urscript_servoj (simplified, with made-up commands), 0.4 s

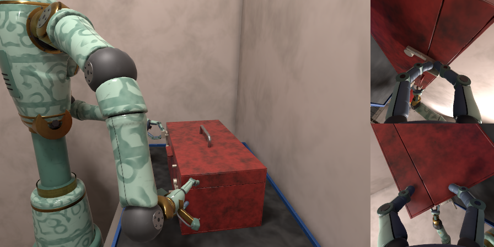R joints -31 76 -64 56 -111 -88 37, 112 -504 117, 94 22 -27, -33 25 -91, 44, tips 0 -29 96, 0 27 96. L joints 20 6 -68 87 -147 16 8, 295 -211 139, 34 -90 -28, 42 -12 90, 0, tips 0 7 96, 0 -4 94. Torso joints 663. Camera -248 -822 431, 70 65 -30, 68 -73 0
right: servoj([-0.5397, 1.3247, -1.1222, 0.9801, -1.9420, -1.5292, 0.6482])
right: rq_move(119)
right: set_thumb([0.000, -0.029, 0.096])
right: set_index([0.000, 0.027, 0.096])
left: servoj([0.3523, 0.1045, -1.1817, 1.5148, -2.5615, 0.2720, 0.1335])
left: rq_move(254)
left: set_thumb([0.000, 0.007, 0.096])
left: set_index([0.000, -0.004, 0.094])
set_torso([0.663])

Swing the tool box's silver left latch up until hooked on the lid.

right: servoj([-0.5490, 1.3046, -1.1244, 0.9190, -1.9512, -1.5741, 0.6841])
right: rq_move(27)
right: set_thumb([0.000, -0.046, 0.096])
right: set_index([0.000, 0.049, 0.096])
left: servoj([0.3428, 0.1463, -1.1854, 1.5738, -2.5440, 0.2684, 0.1320])
left: rq_move(138)
left: set_thumb([0.000, 0.026, 0.096])
left: set_index([0.000, -0.032, 0.097])
